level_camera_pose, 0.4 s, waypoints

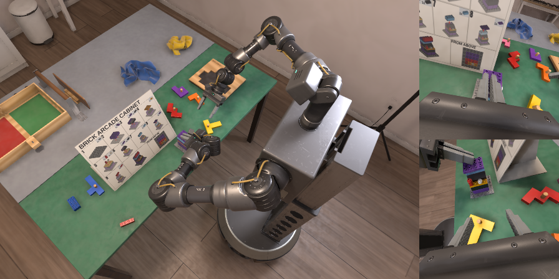R 12 1201 847, -46 70 -54, -76 0 65, 72. L -92 1186 686, -65 54 54, 64 0 77, 5. Base. Camera 1297, 2 87 49, 100 -3 0
R503800462454570446424500565072 L477797422435554554564500577005 B500500500

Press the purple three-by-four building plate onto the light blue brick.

R502800462454570446424500565072 L477799422436555553564500577008
